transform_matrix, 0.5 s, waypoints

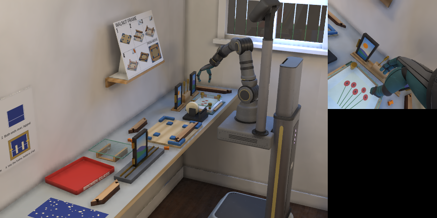R 411 -203 167, -3 13 -99, 100 9 -2, 49, tips 12 8 105, 18 70 105, 3 70 106. Base. Camera -640 2476 1102, 42 -83 -37, -89 -45 0
matrix: -0.086 0.996 -0.033 0.411 0.987 0.089 0.133 -0.203 0.135 -0.021 -0.991 0.167; gripper: 0.049; thumb: 0.012 0.008 0.105; index: 0.018 0.070 0.105; middle: 0.003 0.070 0.106
base: 0.000 0.000 0.000

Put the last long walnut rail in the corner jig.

matrix: 0.659 0.745 0.110 0.435 0.733 -0.668 0.133 -0.326 0.172 -0.007 -0.985 0.132
